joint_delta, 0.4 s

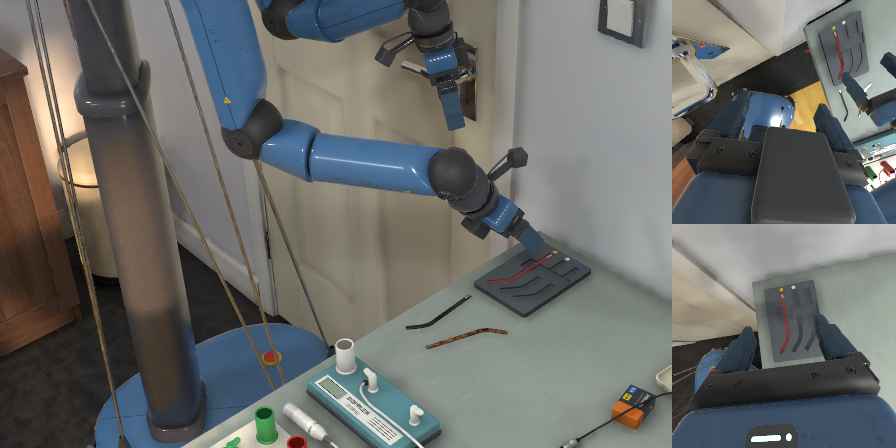R joints 24 2 89 34 -73 115, 528 -282 893, 50 37 -78, 59 -81 0, 83. L joints -44 20 99 -9 -109 40, 454 -97 1029, 21 0 -98, 0 -100 0, 94. Torso joints 795. Camera 209 -1690 1947, 2 81 -58, 100 -6 -6

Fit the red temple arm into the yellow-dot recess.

R503498504501495499510 L500500500499500500500
